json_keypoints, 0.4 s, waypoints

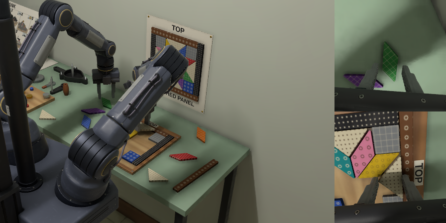R 489 -24 40, 0 1 -100, 100 0 0, 47. L 553 234 45, 0 0 -100, 77 -64 0, 47. Camera -583 -902 991, 69 49 -54, 61 -79 5
{"right": {"points": [489.3, -24.3, 159.9, 455.3, -23.5, 40.1, 522.5, -23.7, 39.8]}, "left": {"points": [553.0, 233.9, 165.1, 578.9, 212.6, 45.2, 527.5, 255.1, 45.1]}}

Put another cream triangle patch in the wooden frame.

{"right": {"points": [489.8, -25.7, 159.3, 458.1, -24.9, 39.4, 520.7, -25.2, 39.2]}, "left": {"points": [552.6, 232.7, 165.0, 578.5, 211.4, 45.0, 527.2, 253.9, 45.0]}}
